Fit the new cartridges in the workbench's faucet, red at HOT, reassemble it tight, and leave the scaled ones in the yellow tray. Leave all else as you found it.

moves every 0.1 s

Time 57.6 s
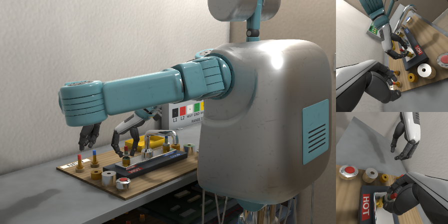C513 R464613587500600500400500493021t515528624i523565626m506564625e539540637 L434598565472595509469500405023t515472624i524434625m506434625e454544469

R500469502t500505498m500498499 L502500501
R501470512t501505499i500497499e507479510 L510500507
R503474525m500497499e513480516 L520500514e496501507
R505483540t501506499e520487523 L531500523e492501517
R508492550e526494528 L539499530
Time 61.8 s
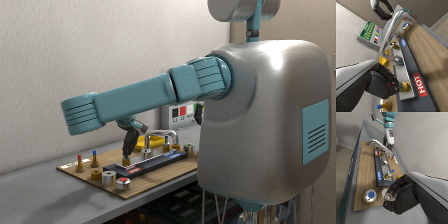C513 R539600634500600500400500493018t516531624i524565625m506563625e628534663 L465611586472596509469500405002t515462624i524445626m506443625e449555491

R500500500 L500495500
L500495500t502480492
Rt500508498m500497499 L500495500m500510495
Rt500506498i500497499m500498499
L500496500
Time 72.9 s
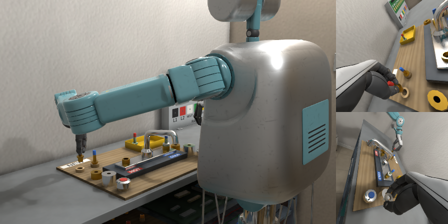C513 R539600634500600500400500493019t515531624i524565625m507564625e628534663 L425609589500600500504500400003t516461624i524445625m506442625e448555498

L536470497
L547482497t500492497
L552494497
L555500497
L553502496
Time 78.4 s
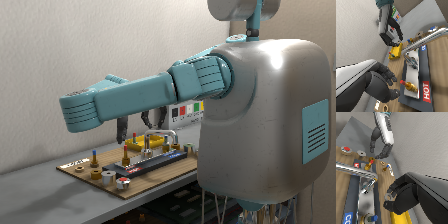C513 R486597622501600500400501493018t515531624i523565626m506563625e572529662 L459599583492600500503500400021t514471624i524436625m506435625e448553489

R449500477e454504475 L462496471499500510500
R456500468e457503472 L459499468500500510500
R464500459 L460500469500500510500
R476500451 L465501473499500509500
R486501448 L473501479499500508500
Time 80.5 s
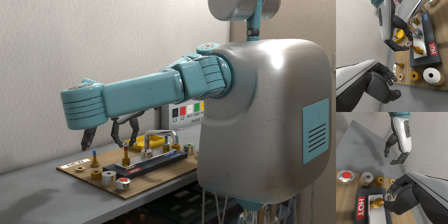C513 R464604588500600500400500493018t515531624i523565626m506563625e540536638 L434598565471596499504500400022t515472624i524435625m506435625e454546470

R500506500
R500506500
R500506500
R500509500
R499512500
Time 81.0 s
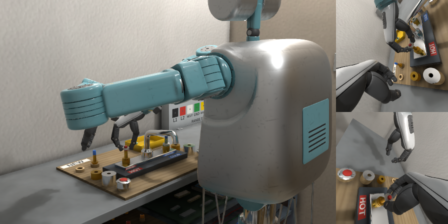C513 R464607588500600500400500493018t515531624i523565626m506563625e540538637 L434598565471596499504500400022t515472624i524435625m506435625e454546470

R499514500
R500514500
R500513500500501500500
R500510500
R500506501
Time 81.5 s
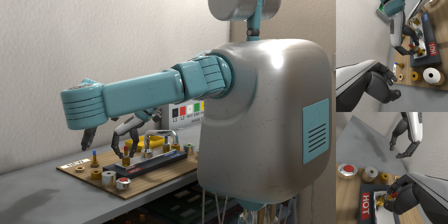C513 R464615588500600500400500494018t515531624i523564626m506563625e540543636 L434598565471596499504500400022t515472624i524435625m506435625e454546470

hold
hold
Rt500507498i500496499
Rt500502500i500499500m500499500
Rt500499500i500501500m500501500
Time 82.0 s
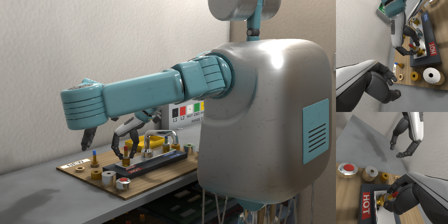C513 R464615588500600500400500494019t515530624i523565626m506563625e540543636 L434598565471596499504500400022t515472624i524435625m506435625e454546470

Rt500499500i500501500m500501500
Rt500498500i500502500m500502500
Rt500498500i500503500m500503500
Rt500495500i500505500m500506500
R500500499t500495500
Rm500504500
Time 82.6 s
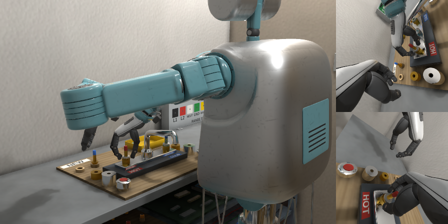C513 R464615588500600500400500494029t515526624i523570626m506568625e540543636 L434598565471596499504500400022t515472624i524435625m506435625e454546470

hold
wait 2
R500499500
R500498500
R500496500e500494501
R500490500e499490501
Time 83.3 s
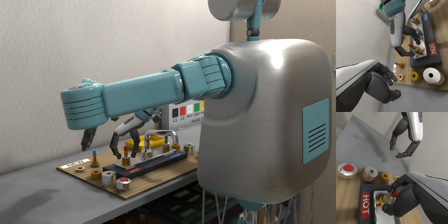C513 R464614588500600500400500494033t515523624i524571626m506571625e539542636 L434598565471596499504500400022t515472624i524435625m506435625e454546470

R500482500e500487502
R500475500e502484504
R500470502e503482505
R501470510e507480509
R502472521
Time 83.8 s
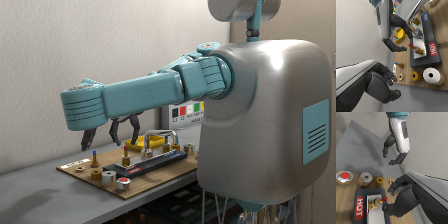C513 R464601589500600500400500494033t515523624i524571626m506571625e541534639 L434598565471596499504500400022t515472624i524435625m506435625e454546469

R504482536
R507491547
R514497551e529495529
R522499548e534495530
R532500540e537497529
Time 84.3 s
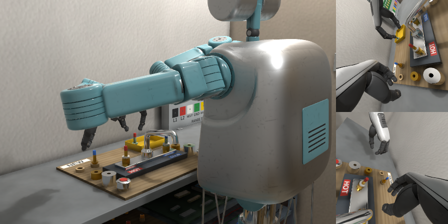C513 R470596612500600500400500494033t515523624i524571626m506571625e554529652 L434598565471596499504500400022t515472624i524435625m506435625e454546470

R541501532e543497529
R547501523e544495525
R549502515
R543505509
R532509506
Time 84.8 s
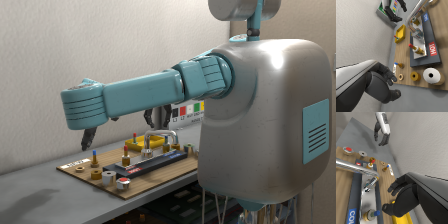C513 R494597623499600500400499494033t515523624i524571626m506571625e577529664 L434598565471596499504500400022t515472624i524435625m506435625e454546470

R518511504
R508510502
R503507500
hold
R500502500
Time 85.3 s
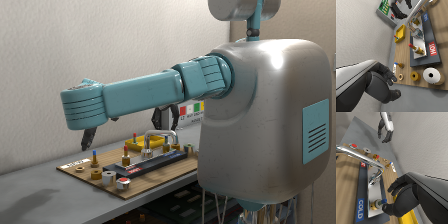C513 R499601624500600500400500494033t515523624i524571626m506571625e581531666 L434598565471596499504500400022t515472624i524435625m506435625e454546470

hold
hold
hold
hold
R500509500i500499500m500499500
R500519500
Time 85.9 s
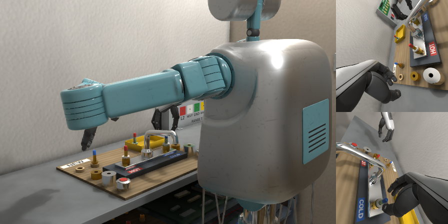C513 R499604624500600500400500494033t515523624i523571626m506571625e581533666 L434598565471596499504500400022t515472624i524435625m506435625e454546470

R500527500
R499529500t500503500i500496500m500497500 L500499502
R500524500t500508500i500494500m500495500 L505496509
R500515500t500505500i500494500m500495500e497506499 L511493518
R500507500t500504500i500494500m500495500e499502500 L519494531
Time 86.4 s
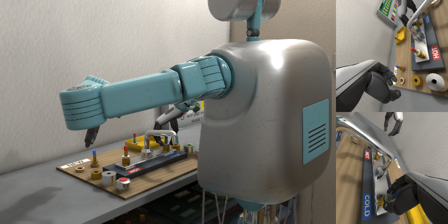C513 R499615624500600500400500494022t515528624i524565626m506565625e579540665 L437596570471596499504500400022t515472624i524435625m506435625e452547473

Rt500499500m500495500e500501500 L525496541
R500501501t500503499i500498499m500499499 L528499546
R500499501t501508498i500497499m500499499 L529500546
R501491500t501512497i499496498m500498498 L529500546e494509553
R500481500t501510498m500497499 L529499546e497506553
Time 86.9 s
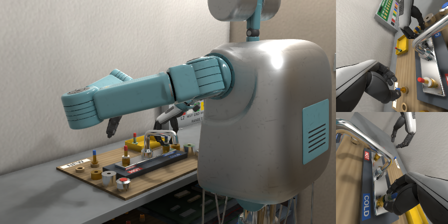C513 R499613624500600500400500494019t515530624i524563625m506564625e579540665 L452596594471596499504500400022t515472624i524435625m506435625e447553497

R500473500t501510498i499494499m500495499 L530500546e501506553
R502470501i499494499 L531500545
R513474504 L535500541
R526482507 L539500537
R541490511e544491508 L544500532
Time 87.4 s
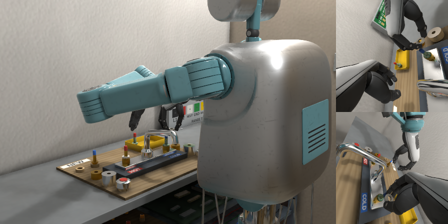C513 R504601626500600500400500494018t515530624i524563626m506564625e587532667 L469596613471596499504500400022t515472624i524435625m506435625e451556525

R550496513 L548500526
R554499514 L550500519
R553500514 L550502513e519503534
R546500512 L543505509
R537500510 L533509506
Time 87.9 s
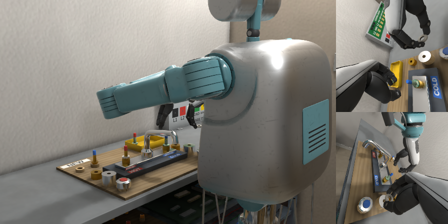C513 R533600633500600500400500494018t515530624i524563626m506564625e618532666 L496597623470596499504500400022t515472624i524435625m506435625e461558544

R525500507 L518511503
R515501504t501506498i500496498m500497498 L507510501
R506501501 L501507500
R502500500i500497499
Rm500498499 L500501500
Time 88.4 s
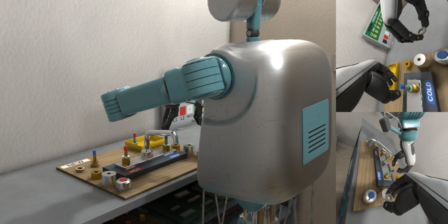C513 R539600634500600500400500494019t515529624i524563625m507564625e628534663 L499601624471596499504500400022t515472624i524435625m506435625e464561546

hold
hold
hold
L501512500t500498500i500501500m501500500
L502523499t500494499i500503500m500502500
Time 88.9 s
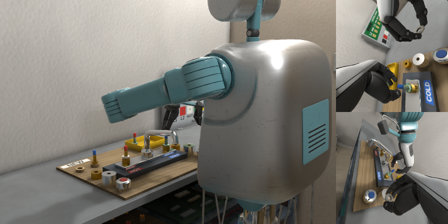C513 R539600634500600500400500494019t515530624i524563625m507564625e628534663 L499603624471596499504500400022t515471624i524435625m506435625e464562546

L502525499t500496500i500505500m500504500
L500520499t500497500i500505500
L500513499t500498501i500505500m500504501
L500506500t500497501i500505500m500504501
Lt500496500i500506500m500505500
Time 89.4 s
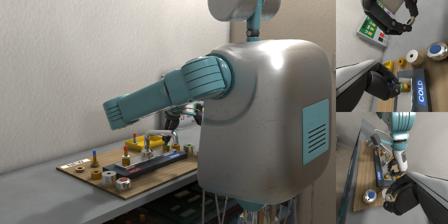C513 R539600634500600500400500494019t515530624i524563625m507564625e628534663 L500612623471596499504500400009t516465625i524442626m506441626e466567545

L500500500t500495500i500500499m500506500
Lt500494500m500506500
Lt500495499i499505499m500502499
L500499500t501490496i498509498m500504496
Lt501486494i498511497m500507495
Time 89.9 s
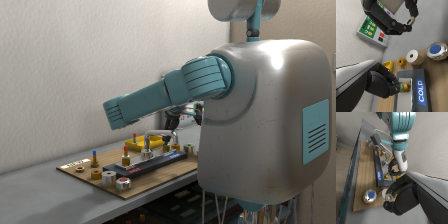C513 R539600634500600500400500494019t515530624i524563625m507564625e628534663 L500612623471596499504500400004t516462625i524444626m506443626e466567545

L500499500
L500497500
R500500500
L500496500t501484494
Lt501482493i497510496m499508496
L500495500t501480492i497512496m499509496
L500495500
L500495500t501481492i497512495
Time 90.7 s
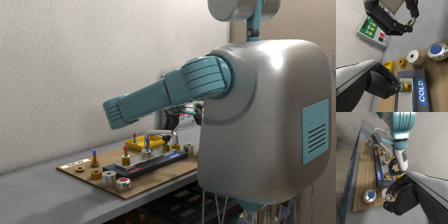C513 R539600634500600500400500494019t515530624i524563625m507564625e628534663 L499611623471596499504500400002t516462624i524445626m506444625e466567545

hold
L501495500
L501495500
Rt502507499i499495499 L501495500
L500495500
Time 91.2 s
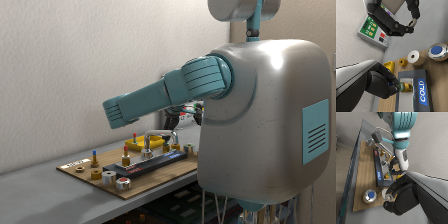C513 R539600634500600500400500494019t515530624i524563625m507564625e628534663 L499610623471596499504500400002t516461624i524445626m506444625e465566545

L500494500
L501491499
L501491499
L501493500e499494502
L501497500e499495501
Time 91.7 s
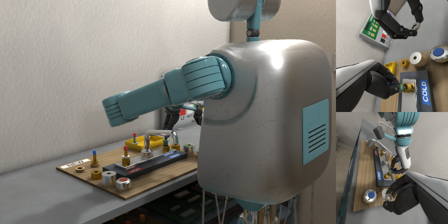C513 R539600634500600500400500494019t516530624i524563626m507564625e628534663 L500606623471596499504501400002t516461624i524445626m506445625e465564545

L500497500e499497501
L500497499e499498500
L500496499
L500496500
hold
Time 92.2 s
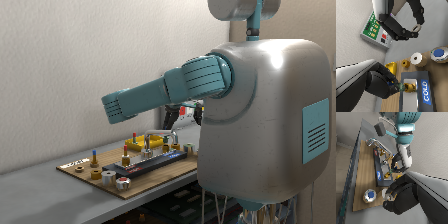C513 R539600634500600500400500494019t516530624i524563626m507564625e628533663 L500605623471596499504500400002t516461624i524445626m506445625e465563546

L499501500
L499501500t500487495i498508497m500505497
hold
L500499500t500488495
L500494500501500500500t500490496i499507497m500504498
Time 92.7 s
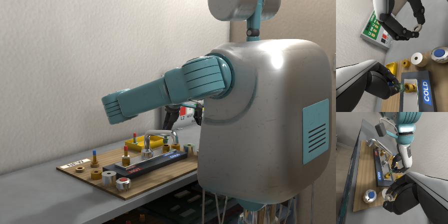C513 R539600634500600500400500494019t516530624i524563626m507564625e628534663 L499605623471596499504500400003t515462624i524445626m506444625e465563546

L499488501502500500500t500491497i499506498
L493488509502500500500t500492498m500503499
L486491519502500499500i498504499
L478494529503500498500t501492498m500502499
L473497536503501498500t501493498
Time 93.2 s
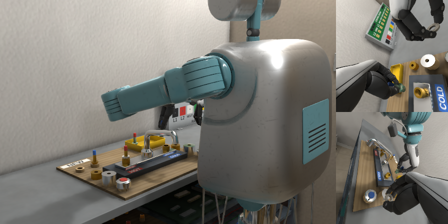C513 R539600634500600500400500494019t516530624i524563626m507564625e628533663 L494600631472596503504504400003t515463624i524444626m506444625e464560547

L471500539503501498500i499505498e505492511
L471502539503500498500t501492497i499506498m500504498
L472510536t501491497
Rt500507498m500498500 L476518531502500499500t501490497
L484524520
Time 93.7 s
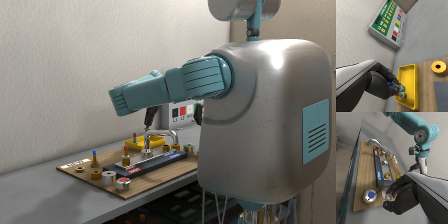C513 R539600634500600500400500494019t516530624i524563626m507564625e628534663 L480604650475597506504507400003t515462624i524445626m507444625e470559554

L492524510501500499500
L498519503t501491497
L499512501t501492498m499503499
L500507500t501494498i499505498m499502499
hold
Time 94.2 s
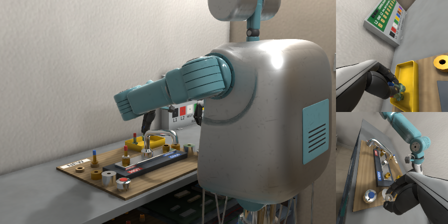C513 R539600634500600500400500494019t515530624i524563626m507565625e628534663 L478612653476597507504508400003t515462624i525445626m506444625e473562555

L501501500
L500500500500500499500i498504499
hold
hold
hold
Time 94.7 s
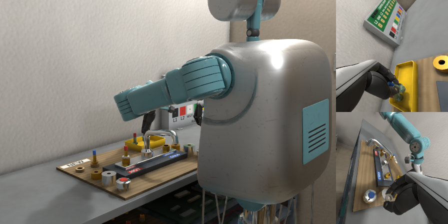C513 R539600634500600500400500494019t515530624i524563626m507565625e628534663 L478612653477597507504508400004t515463624i524445626m506444625e473563555

L500504500
L500508500
L500510500500501499500
L500510500
L500510500500500499500
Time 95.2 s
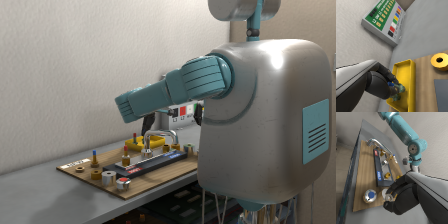C513 R539600634500600500400500494019t515530624i524563626m507565625e628534663 L478616653478597507503508400004t515463624i524445626m506444625e474564555

L500510500500500499500
L500508500500500499500
Rt502506499m500496499 L500506500500500499500t500495499i499504499m500501500
Lt500498500i500501500
Lt500501500i500499500m500499500
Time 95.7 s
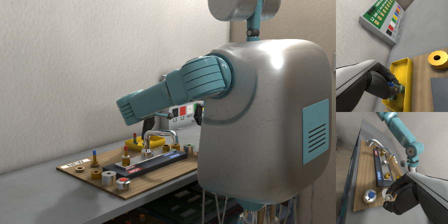C513 R539600634500600500400500494019t516529624i524562626m507564625e628534663 L478620653479598507503508400004t515463624i524444626m506443625e475566555

Lt500501500i500498500m500499500
Lt500502500i500498500m500498500
Lt500502500i500497500m500497500
Lt500506500i499493500m500494500
Lt500507500i500491499m500492500
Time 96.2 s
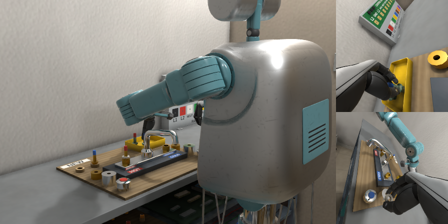C513 R539600634500600500400500494019t516529624i524562626m507564625e628534663 L478620653479598507503508400012t515467625i524440626m506439625e475566555

Li500494499
Lm501498500
hold
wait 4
L500499500
L500498500
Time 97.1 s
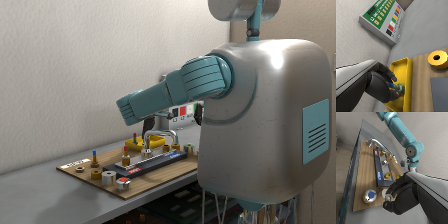C513 R539600634500600500400500494019t516529624i524562626m507564625e628534663 L478620653479598507503508400023t515472625i524434625m507434625e475566555

L500496500
L500493500
L500482500499500499500
L499471499498500499500t500499500e492482502
L493472492497500499500i500501500m500501500
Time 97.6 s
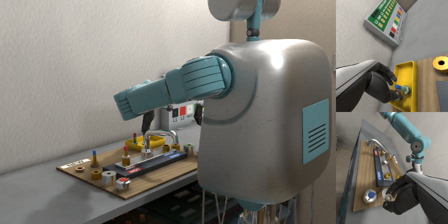C513 R539600634500600500400500494019t516529624i524562626m507564625e628534663 L478611653480598505503506400022t515472625i524434625m507434625e473562555

L485481483497500498500
L475491472498500496500
L469497464498500496500
L467500461497500496500
L467499461497500495500
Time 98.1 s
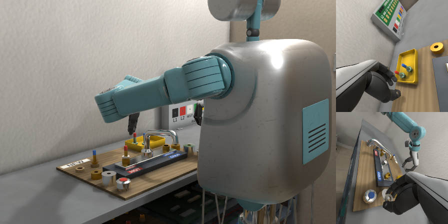C513 R539600634500600500400500494019t516529624i524562626m507564625e628534663 L463607636486599501504501400021t515471625i524435625m507435625e461560542

L466500461498500495500e479498461
L466501460500500495500e481497460
L466501460500500495500
L466500460500500495500
L467500461500500496500
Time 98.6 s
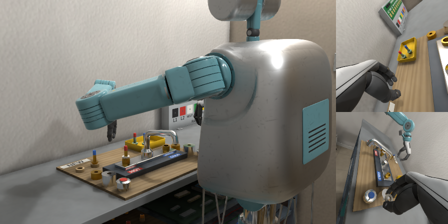C513 R539600634500600500400500494019t516529624i524562626m507564625e628534663 L445607615495600500504500400021t515471625i524435625m507435625e451559521

L468500463500500496500
L473502468
L479504476500500498500
L488506486500500498500
L494507493
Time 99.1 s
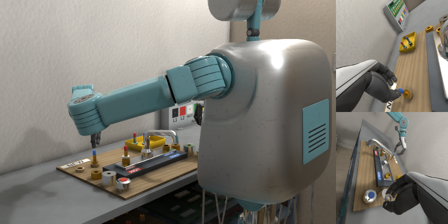C513 R539600634500600500400500494019t516529624i524562626m507564625e628534663 L434609602500600501503501400021t515471625i524435625m507435625e449559508

L498505497
Rt500508498i499497499m500498499 L499503499
hold
hold
hold
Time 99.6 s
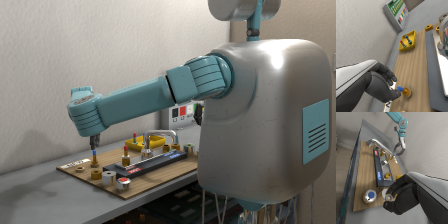C513 R539600634500600500400500494019t515530624i524563626m507564625e628534663 L434610602500600500504500400021t515471625i524435625m507435625e449560508

L500512499t500498499
L501523498t501493498i500502499m500502499
L501526498t500495500i500504500m500504500
L500521500500500500500t500498501
L500513500t500499501i500503501m500504501
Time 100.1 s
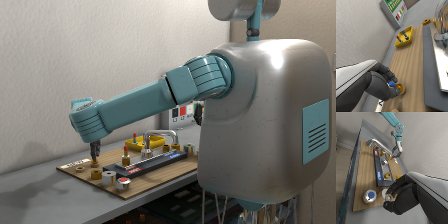C513 R539600634500600500400500494019t515530624i524563626m507564625e628534663 L434620601500600500504500400013t515466624i524438625m507439625e451564508

L500505500t500497500i500504500m500504500
L500501500t500496500i500505500m500505500
Lt500498499i500502499m500501499
Lt500495498i499502499m500502499
Lt500493498i499502499m500503499
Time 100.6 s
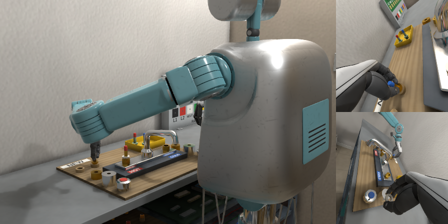C513 R539600634500600500400500494019t515530624i524563626m507564625e628534663 L434621601500600500504500400006t515463624i524442625m507442625e451565508

Lt500494498
L500498500
L500491500i500503499m499503498e497493499
L500483500
L502471501
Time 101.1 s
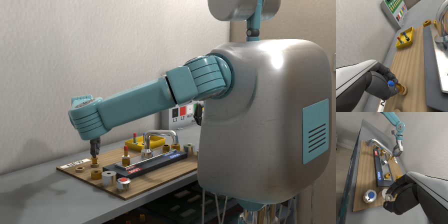C513 R539600634500600500400500494019t515530624i524563626m507564625e628534663 L434616601500600500504500400004t515462623i524442625m506443624e450562508

Rt502507498i499496499m499497499 L505461503
L514458508
L525463513
L536475519
L543488522t500494499i499504499
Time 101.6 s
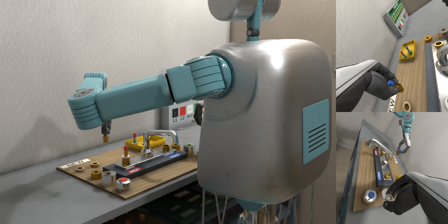C513 R539600634500600500400500494019t516530624i524563626m506564625e628534663 L444599606500600500504500400004t515462623i524442625m506443624e448556511

L547497523t500496499i499503499m500502500e502500522
L548500522t500494498i499504499
L549500521t501493498m500503499
L550500519t501492497m500504498
L551500516i499505498
